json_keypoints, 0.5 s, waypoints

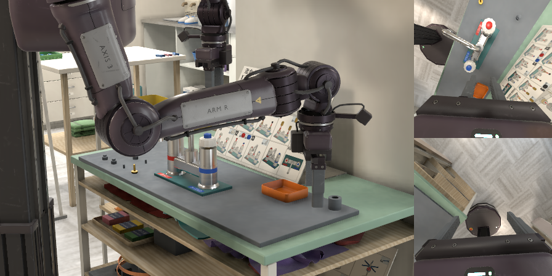R 477 -37 177, 0 0 -100, 0 -100 0, 110. L 273 495 262, 0 0 -100, 48 88 0, 32. Base. Camera 335 -1282 608, -5 97 -25, 100 4 -2
{"right": {"points": [477.7, -37.4, 297.3, 477.3, 27.5, 177.2, 477.3, -102.5, 177.3]}, "left": {"points": [272.8, 494.9, 382.2, 285.2, 518.1, 262.3, 260.3, 472.5, 262.1]}, "base": [0.0, 0.0, 0.000]}

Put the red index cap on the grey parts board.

{"right": {"points": [477.1, -36.4, 297.8, 477.0, 28.4, 177.6, 477.0, -101.6, 177.9]}, "left": {"points": [163.0, 564.3, 348.4, 182.4, 582.1, 228.5, 144.3, 546.7, 228.4]}, "base": [0.0, -0.1, 0.000]}
